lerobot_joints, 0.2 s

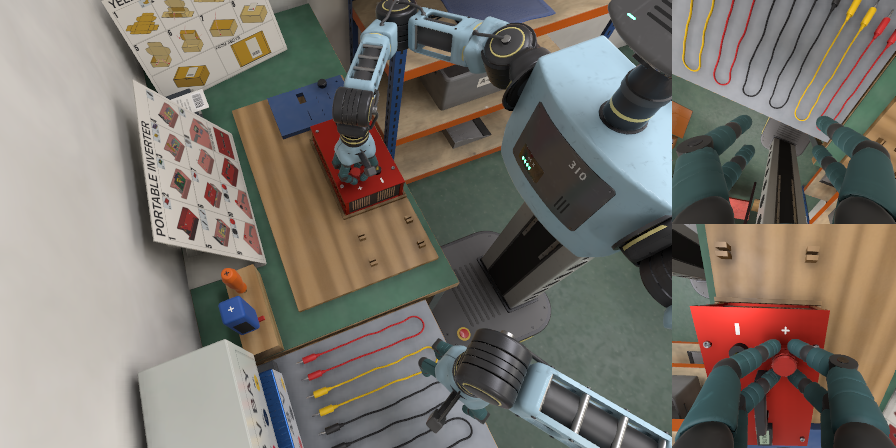R joints 61 66 -59 124 -97 100 -128, 395 -248 105, 0 0 -100, 100 4 0, 6, tips 18 -11 131, 19 12 131, -19 11 131, -19 -12 131. L joints 110 63 -99 116 -78 94 -12, 419 242 183, 0 0 -100, 43 -90 0, 66, tips 18 41 131, 19 -41 131, -19 -41 131, -19 41 131. Torso joints 680. Base. Camera 578 235 896, -10 -43 -90, -93 36 -6
{"right_j1.pos": 61.3, "right_j2.pos": 65.9, "right_j3.pos": -58.9, "right_j4.pos": 124.1, "right_j5.pos": -97.0, "right_j6.pos": 99.9, "right_j7.pos": -127.7, "right_grip.pos": 6, "right_thumb_x.pos": 18.5, "right_thumb_y.pos": -10.8, "right_thumb_z.pos": 131.1, "right_index_x.pos": 18.6, "right_index_y.pos": 11.5, "right_index_z.pos": 131.0, "right_middle_x.pos": -18.6, "right_middle_y.pos": 11.2, "right_middle_z.pos": 131.0, "right_ring_x.pos": -18.6, "right_ring_y.pos": -11.6, "right_ring_z.pos": 131.1, "left_j1.pos": 110.1, "left_j2.pos": 63.0, "left_j3.pos": -98.8, "left_j4.pos": 116.1, "left_j5.pos": -77.8, "left_j6.pos": 94.1, "left_j7.pos": -11.9, "left_grip.pos": 59, "left_thumb_x.pos": 18.3, "left_thumb_y.pos": 41.1, "left_thumb_z.pos": 130.6, "left_index_x.pos": 18.6, "left_index_y.pos": -41.0, "left_index_z.pos": 130.9, "left_middle_x.pos": -18.6, "left_middle_y.pos": -41.0, "left_middle_z.pos": 130.9, "left_ring_x.pos": -18.6, "left_ring_y.pos": 40.6, "left_ring_z.pos": 131.1, "t1.pos": 680.0, "forward.pos": 0.0, "left.pos": 0.0, "turn_left.pos": 0.0}

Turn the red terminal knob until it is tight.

{"right_j1.pos": 61.8, "right_j2.pos": 65.8, "right_j3.pos": -59.3, "right_j4.pos": 123.9, "right_j5.pos": -96.8, "right_j6.pos": 99.9, "right_j7.pos": -158.6, "right_grip.pos": 0, "right_thumb_x.pos": 18.4, "right_thumb_y.pos": -5.8, "right_thumb_z.pos": 131.1, "right_index_x.pos": 18.6, "right_index_y.pos": 6.6, "right_index_z.pos": 131.0, "right_middle_x.pos": -18.6, "right_middle_y.pos": 6.2, "right_middle_z.pos": 131.0, "right_ring_x.pos": -18.6, "right_ring_y.pos": -6.6, "right_ring_z.pos": 131.1, "left_j1.pos": 110.1, "left_j2.pos": 63.0, "left_j3.pos": -98.7, "left_j4.pos": 116.1, "left_j5.pos": -77.8, "left_j6.pos": 94.1, "left_j7.pos": -11.9, "left_grip.pos": 59, "left_thumb_x.pos": 18.3, "left_thumb_y.pos": 42.1, "left_thumb_z.pos": 130.6, "left_index_x.pos": 18.6, "left_index_y.pos": -41.3, "left_index_z.pos": 130.9, "left_middle_x.pos": -18.6, "left_middle_y.pos": -41.3, "left_middle_z.pos": 130.9, "left_ring_x.pos": -18.6, "left_ring_y.pos": 40.9, "left_ring_z.pos": 131.1, "t1.pos": 680.0, "forward.pos": 0.0, "left.pos": 0.0, "turn_left.pos": 0.0}
